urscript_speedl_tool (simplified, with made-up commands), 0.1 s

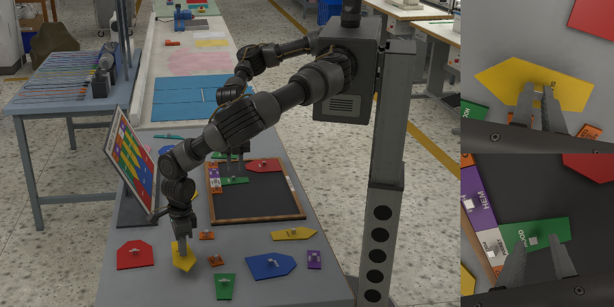R 2 891 1779, 0 100 0, 99 0 10, 31. L -157 900 1267, 0 100 0, -25 0 97, 12. Base. Camera 955, -1 42 91, 100 2 0

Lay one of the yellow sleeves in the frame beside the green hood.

right: speedl(in_tool([0.117, 0.144, -0.012, 0.00, 0.00, 0.00]), a=5)
right: rq_move(183)
left: speedl(in_tool([-0.158, 0.174, -0.021, 0.00, 0.01, -0.69]), a=5)
left: rq_move(255)
set_base([0.000, 0.000, 0.00])
